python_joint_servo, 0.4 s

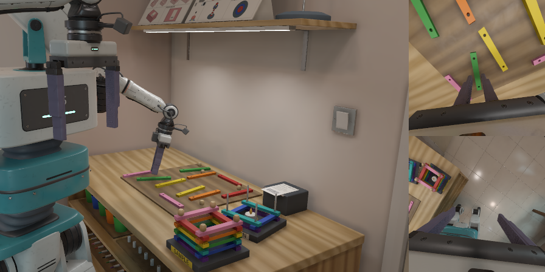R joints 137 31 -99 101 -48 98 -110, 356 -110 405, 0 0 -100, 0 -100 0, 128. L joints 78 135 -110 97 -84 75 0, -17 621 50, -18 -16 -97, 66 -75 0, 27. Torso joints 385. Base. Camera 925 -667 572, -47 85 -23, 87 49 3
right.servo_j([2.394, 0.535, -1.733, 1.762, -0.829, 1.705, -1.922])
right.gripper.move(0.128)
left.servo_j([1.366, 2.361, -1.923, 1.688, -1.471, 1.307, 0.001])
left.gripper.move(0.027)
torso.move(0.385)
base.move(0.000, 0.000, 0.000)

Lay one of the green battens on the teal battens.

left.servo_j([1.391, 2.328, -1.997, 1.661, -1.482, 1.251, 0.006])
